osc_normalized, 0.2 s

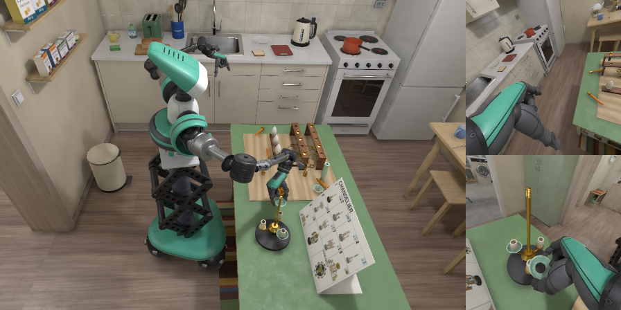R 386 -459 157, 12 -45 -88, -97 -26 0, 33, tips 15 14 125, 15 80 126, 6 44 74, -10 40 66, -21 39 59. L 325 404 381, 13 -23 -97, -86 -51 1, 71, tips 15 12 123, 15 -104 124, 6 -44 74, -10 -40 66, -21 -39 59. Base. Camera -110 -1261 1278, 22 70 -68, 96 -27 4

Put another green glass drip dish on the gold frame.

[-0.043, -0.151, -0.028, -0.021, -0.003, 0.016, 0.35, 0.000, 0.000, 0.000, 0.000, 0.000, 0.000, 0.000, 0.000, 0.000, 0.000, 0.000, 0.000, 0.000, 0.000, 0.000, 0.000, 0.000, 0.000, 0.000, 0.000, 0.000, -0.48, 0.000, 0.000, 0.000, 0.000, 0.000, 0.000, 0.000, 0.000, 0.000, 0.000, 0.000, 0.000, 0.000, 0.000, 0.000, 0.000, 0.000, 0.000]
